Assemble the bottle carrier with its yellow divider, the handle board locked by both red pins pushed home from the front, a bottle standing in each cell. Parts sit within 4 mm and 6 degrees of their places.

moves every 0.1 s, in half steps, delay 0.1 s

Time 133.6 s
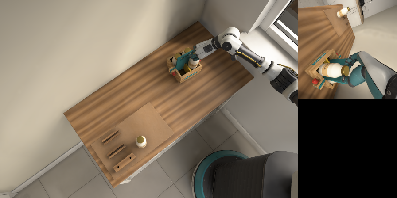C572 R562795408473588539418501443029t515524624i525568625m506567625r490542556l478542551e648750348

R501560496
R501554496
R501538496
R501520496
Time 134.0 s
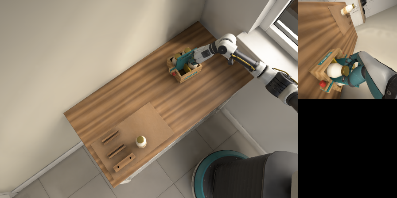C572 R561807408473588539418501443029t515524624i525568625m506567625r490542556l478542551e644753345

R503506495
hold
hold
hold
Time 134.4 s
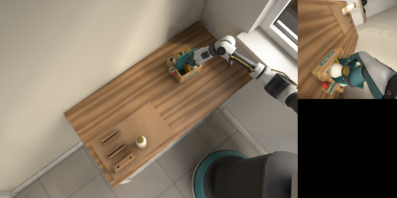C572 R562808408473588540418501443029t515524624i525568625m506567625r490542556l478542551e644754344

R502496498
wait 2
Rt501515496i498492498m500493497
Rt501500500i500499500m500499500
Rt500498500i500502500m500502500
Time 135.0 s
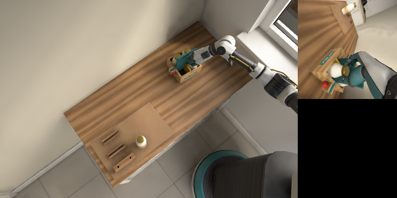C572 R561808408473588540418501443030t515523624i524568626m506567625r490542556l478542551e643754344

Rt500496500i500504500m500504500
Rt500492500i500510500m500511500r500499502l500499501
Ri499509500m500511500r500497503l501497503
Rt500496500i499505500m500507500r500499506l500499504
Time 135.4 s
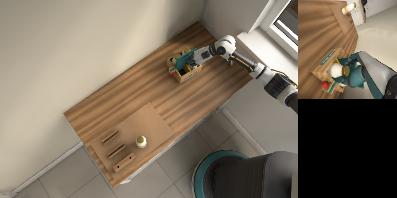C572 R562809408473588540418501443043t515517624i524575626m506574625r490541557l478541551e644754344

Rm500501500r500499504l500499503
Rt500501500r500500503l500501504
Rr500500502l501499504
R501490496t500495500i500505500m500506500r500500502l501499504
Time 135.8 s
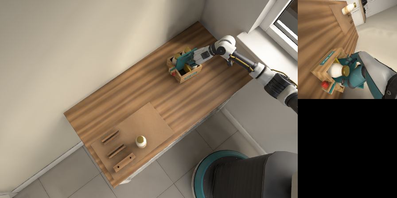C572 R562808408473588540418501443048t515515624i524578626m506578625r490540562l478540557e644754344

R505470493t500492500i500508500m500509500r500500502
R503448483500498500500r500500502
R486444460498492500500r500500502
R461452435498488500500m500501500
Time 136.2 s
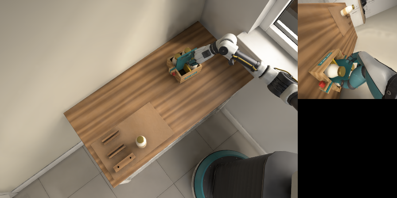C572 R562802406473588539419501442063t515508624i524586626m506586625r490540565l479539559e647753346

R440464412498484500500
R428472400498482500500
R423478395496480499500
R423482395498480498500
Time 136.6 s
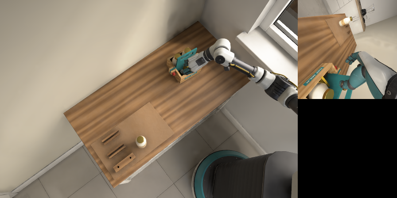C572 R549796389468588535426500433064t515507624i524586626m507586625r490540566l479539559e645756343

R422484393498482498500
R425488394498484500500
R424488392496484503500
R426490392496484503500
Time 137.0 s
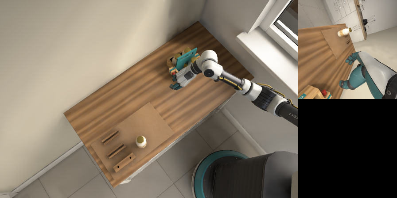C572 R531793364464589528436498423064t515507624i524586626m507586625r490540566l479539559e627764330

R426492392498486502500
R429494394499486504500
R428494390499484504500
R432494391498486502500
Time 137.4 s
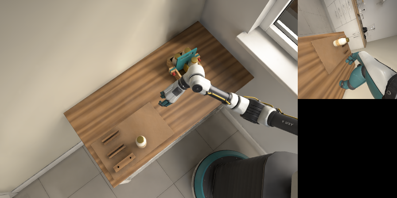C572 R517793345460589523444496417064t515507624i524586626m507586625r490540566l479539559e617766319

R432496389498486500500
R432498389500486500500
R432502387502488500500
R434508389504490499500
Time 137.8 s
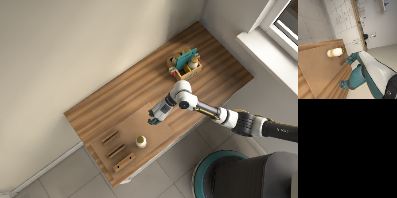C572 R501793319458589518453496412064t515507624i524586626m507586625r490540566l479539559e600763300

R437516393507490503500
R441520398507490505500
R456520416507492505500
R470514440507494503500
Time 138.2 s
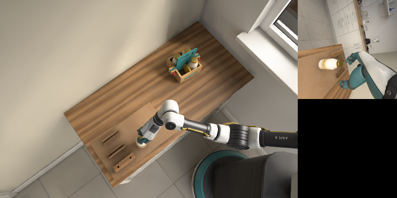C572 R488797299455587519459499409064t515507624i524586626m507586625r490540566l479539559e592757287

R486508466
hold
hold
hold
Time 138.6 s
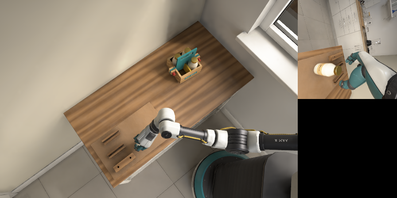C572 R486799295454587520461500408064t515507624i524586626m507586625r490540566l479539559e590755284

hold
hold
R500508498t500505500i500496500m500495500
R500522498500500502500
R498528498t500505500m500495500
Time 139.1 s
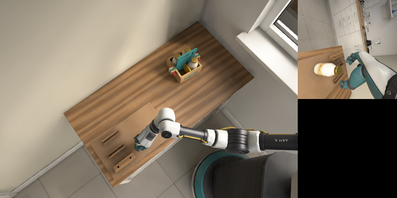C572 R486800295454587520461500408060t515509624i524584626m506584626r490540566l479539559e590755284

R498528498t500504500i500495500m500495500
R498526498t500504500m500495500
R500524498t500504500i500495500m500495500
R500512498t500504500i500495500m500495500
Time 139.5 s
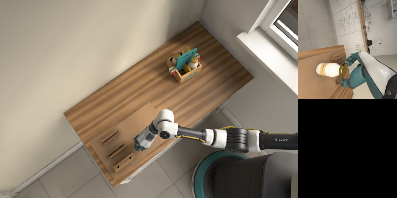C572 R486806295454587519461500408051t515514624i524580626m506579626r490540566l479539559e590754285

Rt500504500i500494500m500495500
Rt500504500i500494500m500495500
Rt500504500i500494500m500495500
R504498497t500504500i500494500m500495500
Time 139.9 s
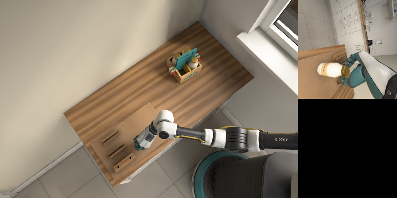C572 R485808295454586520461500408040t515518624i523573626m506573626r490540566l479539559e589753285

Rt500504500i500494500m500495500
Rt500505500i500499500m500494500
Rt500500499m500494500
Rt500506499i500494499m500497499
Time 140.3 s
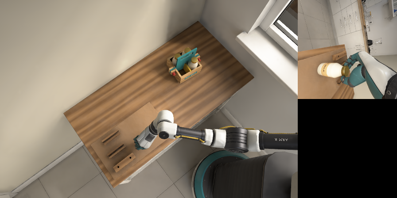C572 R485808295454586520461500408032t515521625i524569626m506567626r490540566l479539559e589753285

Rt501516496i499488497m500493496r500501498l500500498
Rt502523495i499487497m499492496r500500497
Rl501500497
R502496500m499492497r500500497
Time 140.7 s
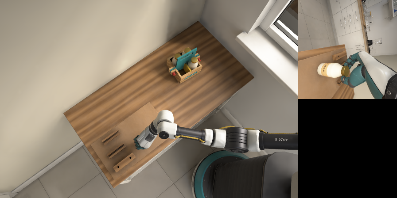C572 R485808295454586520461500408029t515522624i524568626m506566625r490540563l479539558e589753285

Rm500491497r500500497l501501497
R502496500t503522494i498487496
Rr500500497l500500498
Rt503523494m500490496l500500498
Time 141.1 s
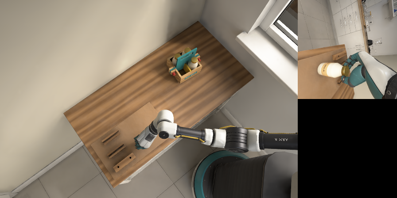C572 R485808295454586520461500408029t515523624i525568626m506566625r491540560l479540554e589753285

Rr500501497l500500498
Rt503524493i497486496l500501498
R505486505t503525493m500489496
R511470517500502500500r499501499l500501499
R523456541500504500500t503527491i498484495m499489495l500501499
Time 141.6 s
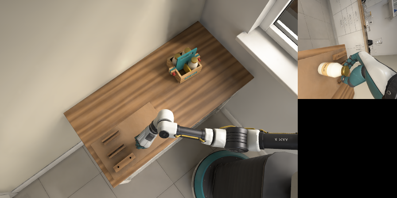C572 R486807297454587520460500408029t515522624i524568626m507565625r490541557l479541552e590755286

R537452569502508500500t502529490m499488495r499501499
R551454589502510500500r500501499l500501499
R558456600502512500500t502529491i498483495r500502499
R563458603500512500500
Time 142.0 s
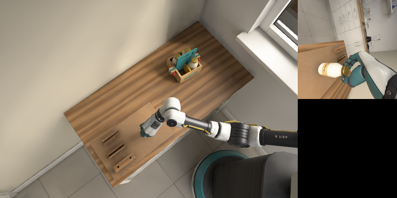C572 R494799312455586523455501411029t516523624i524568626m506565625r490542556l478542551e595760292

R563460603500514500500
R563462601500516500500
R564462599500516500500
R566462599500518500500
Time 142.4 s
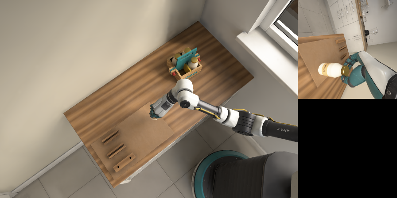C572 R506792334458586527446500416029t515523624i525568626m506565625r490543556l478542551e605765305

R568462601502518500500
R570464598502518500500
R572464600500516500500
R572466598500516500500
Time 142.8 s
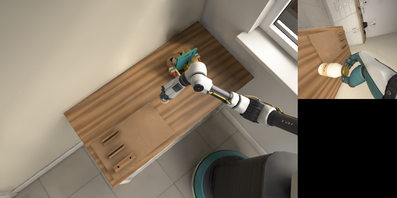C572 R522785358462586533435501424029t515523624i525568626m506565625r490543556l478542551e620764324

R572470600500518500500
R574474600500518502500
R574480598500518502500
R571486592500520500500
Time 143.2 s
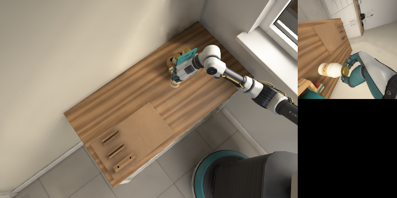C572 R535781377465586537427500432029t515523624i525568626m506565625r490543556l478542551e631760335

R568492586502520498500
R552502573502516498500
R528514552502510500500
R511514529
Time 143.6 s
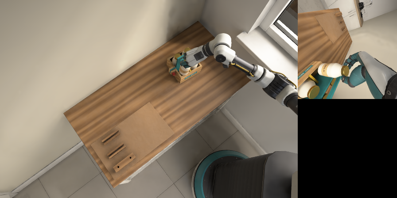C572 R548782396471586541419501442029t515523624i525568626m506565625r490543556l478542551e642753344

R504504510
hold
hold
hold
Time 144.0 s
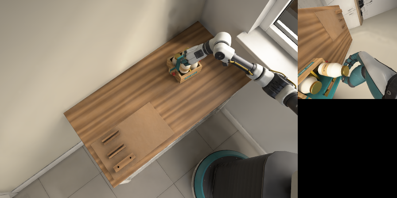C572 R548784397471586542419501442029t515523624i525568626m506565625r490543556l478542551e641753344

hold
hold
R497506505498500498500
R492518511495500497500
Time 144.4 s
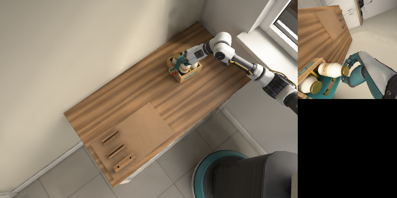C572 R548784398472586542418501442029t515523624i525568626m506565625r490543556l478542551e640753344

R491524509i496483495m500489496
R496520503
R502520498
R505524495
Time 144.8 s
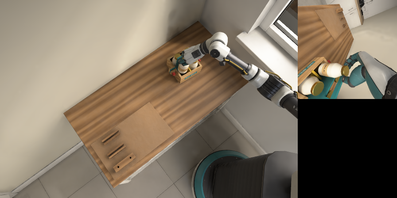C572 R546791400473588540419501442029t515523624i524568626m507565625r490543556l478542551e635753342

R503540495
R501554496
R501560496
R501554496
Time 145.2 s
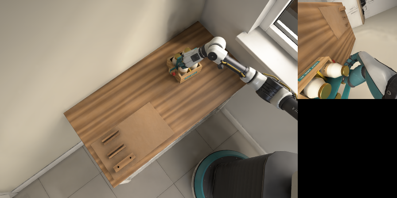C572 R546802400473588540419501442029t515523624i524568626m507565625r490543556l478542551e634756340

R503540495
R503522495
R503506495500500500500
hold
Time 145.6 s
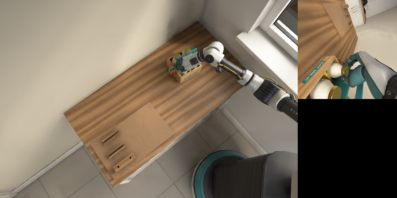C572 R546808400473587540418501442029t515523624i523568626m507566625r490543556l478542551e632757338

hold
hold
hold
R502498498t502515497i499491498m500494498
Rt501500500i500500501m500499500
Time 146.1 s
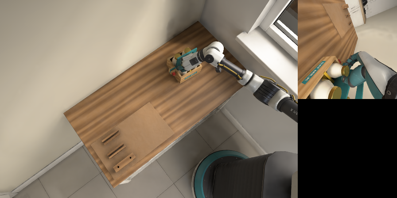C572 R546808400473588540419501442029t514523624i523568626m507566625r490543556l478542551e631757338

Rt500498500i500502500m500502500
R503496495t500497500i500504500m500504500
Rt500492500i500511499m500512500r500499502l500499501
Rt501492499m500513499r500497503l501497503
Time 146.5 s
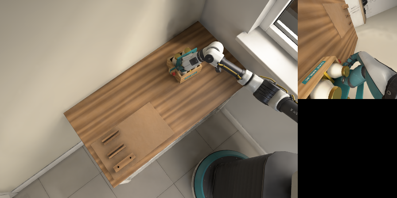C572 R546809399473588540419501442036t514519624i524571626m507569625r490543556l478542551e631757338

Rt501496500i500506500m500508500r500499505l500499504
Rt501500500i500501500r500499503l500499503
Rt500502500m500499500r500501505l501499506
Rt500502500i500499499r500499505
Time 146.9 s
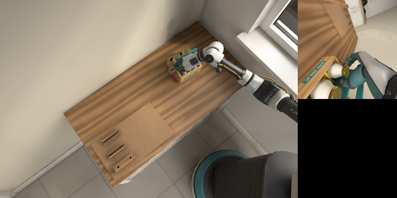C572 R546809399473588540419501442049t515514624i524579626m507579625r490541561l478539555e631757338

Rr500499505
R501494496
hold
hold
hold
